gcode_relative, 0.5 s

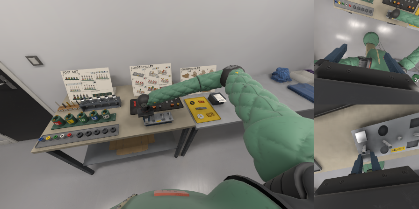R 639 -18 68, 0 -1 -100, 1 -100 1, 23. L 419 264 870, 0 0 -100, 0 -100 0, 110. Base. Head -10 45. Camera 142 -11 738, 69 -12 -71, -17 -98 0

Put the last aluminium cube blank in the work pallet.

T1 G91 G1 X-0.3 Y0.2 Z-8.0 A0.0 B0.0 C0.0 S0.0
